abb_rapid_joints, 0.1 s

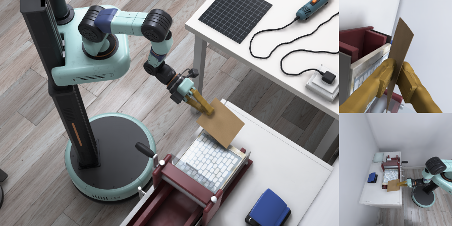R joints 30 58 134 14 -84 94, 372 -243 945, 67 -67 -32, 22 -23 95, 1. Torso joints 771. Camera 157 -972 2344, 6 47 -88, 99 -14 -1
MoveAbsJ [30.1,58.4,134.3,14.2,-83.7,93.7], vmax, fine, tool0;
g_MoveTo 1.1;
Set_torso [771.1];

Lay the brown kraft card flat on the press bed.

MoveAbsJ [42.8,48.0,131.5,2.1,-64.9,90.4], vmax, fine, tool0;
g_MoveTo 0.3;
